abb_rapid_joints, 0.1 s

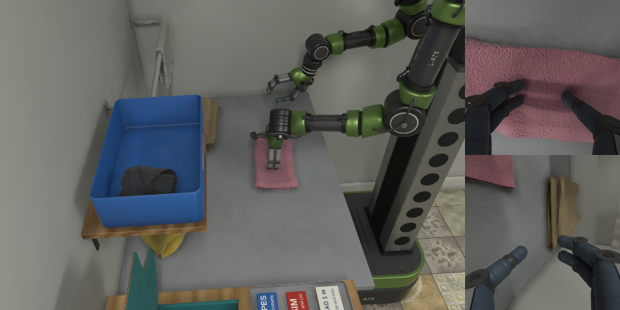R joints -8 -32 119 -2 -72 8, 392 -196 142, 82 1 -58, 58 0 82, 40, tips 0 -29 146, 12 28 146, -12 28 147. L joints -19 -2 81 40 -68 93, 424 33 23, 7 0 -100, -5 -100 0, 50, tips 0 34 146, 12 -32 147, -12 -33 147. Torso joints 722. Base. Camera 574 1041 1001, -1 -73 -68, -100 4 -3
T_ROB_R: MoveAbsJ [-7.8,-32.3,118.9,-1.7,-71.7,7.9], vmax, fine, tool0;
T_ROB_R: g_MoveTo 40.0;
T_ROB_R: Set_thumb [0.0,-29.2,145.7];
T_ROB_R: Set_index [11.5,27.8,146.5];
T_ROB_R: Set_middle [-11.5,27.8,146.6];
T_ROB_L: MoveAbsJ [-19.4,-2.2,81.3,40.4,-68.1,93.3], vmax, fine, tool0;
T_ROB_L: g_MoveTo 49.6;
T_ROB_L: Set_thumb [0.0,34.2,145.9];
T_ROB_L: Set_index [11.5,-32.3,147.1];
T_ROB_L: Set_middle [-11.5,-32.7,146.8];
Set_torso [721.9];
Set_base [0.0,0.0,0.0];

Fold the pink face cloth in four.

T_ROB_R: MoveAbsJ [-7.8,-32.3,118.9,-1.7,-71.8,7.9], vmax, fine, tool0;
T_ROB_R: g_MoveTo 40.1;
T_ROB_R: Set_thumb [0.0,-29.3,145.6];
T_ROB_R: Set_index [11.5,27.9,146.4];
T_ROB_R: Set_middle [-11.5,28.0,146.5];
T_ROB_L: MoveAbsJ [-19.4,-2.1,80.8,40.5,-67.7,92.9], vmax, fine, tool0;
T_ROB_L: g_MoveTo 50.2;
T_ROB_L: Set_thumb [0.0,34.6,145.9];
T_ROB_L: Set_index [11.5,-32.5,147.1];
T_ROB_L: Set_middle [-11.5,-32.5,146.9];
